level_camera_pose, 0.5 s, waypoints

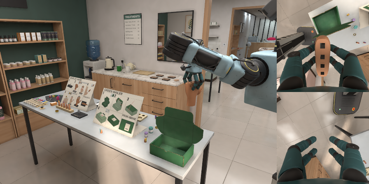R 842 401 1295, 0 100 0, -87 0 -50, 31, tips 19 -24 131, 19 24 131, -19 24 131, -19 -24 131. L 295 295 1014, 0 100 0, -51 0 86, 27, tips 19 21 130, 19 -22 131, -19 -22 131, -19 21 130. Base. Camera 1515, 0 30 95, 100 1 0
R711600574500600500413500450031t500500500i500500500m500500500r500500500 L574574504500600500449500586027t500500500i500500500m500500500r500500500 B500500500

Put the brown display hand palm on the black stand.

R710600574500600500413500450032i500500499m500500499r500500499 L574574504500600500449500586012t500471486i500545469m500545469r500457472 B456590414
